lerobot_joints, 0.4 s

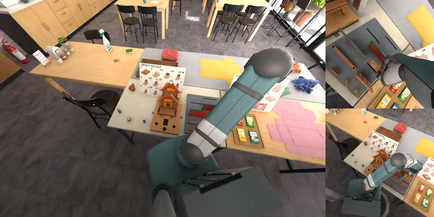R joints 61 35 105 39 -40, 265 -396 183, -56 22 -80, 74 -30 -60, 1, tips 20 58 115, 22 73 99, 5 75 105. Torso joints 726. Base. Head -17 58. Camera 6 152 864, 51 -15 -85, -29 -96 0
{"j1.pos": 61.4, "j2.pos": 34.8, "j3.pos": 105.5, "j4.pos": 39.3, "j5.pos": -39.6, "grip.pos": 1, "thumb_x.pos": 19.5, "thumb_y.pos": 58.4, "thumb_z.pos": 115.5, "index_x.pos": 22.4, "index_y.pos": 73.2, "index_z.pos": 98.7, "middle_x.pos": 5.0, "middle_y.pos": 75.3, "middle_z.pos": 105.0, "t1.pos": 726.4, "forward.pos": 0.0, "left.pos": 0.0, "turn_left.pos": 0.0, "pan.pos": -17.0, "tilt.pos": 58.0}

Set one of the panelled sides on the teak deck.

{"j1.pos": 54.9, "j2.pos": 23.1, "j3.pos": 108.2, "j4.pos": 48.6, "j5.pos": -39.2, "grip.pos": 0, "thumb_x.pos": 23.1, "thumb_y.pos": 76.5, "thumb_z.pos": 101.0, "index_x.pos": 22.3, "index_y.pos": 70.0, "index_z.pos": 99.1, "middle_x.pos": 4.9, "middle_y.pos": 72.1, "middle_z.pos": 105.4, "t1.pos": 726.4, "forward.pos": 0.0, "left.pos": 0.0, "turn_left.pos": 0.0, "pan.pos": -17.0, "tilt.pos": 58.0}
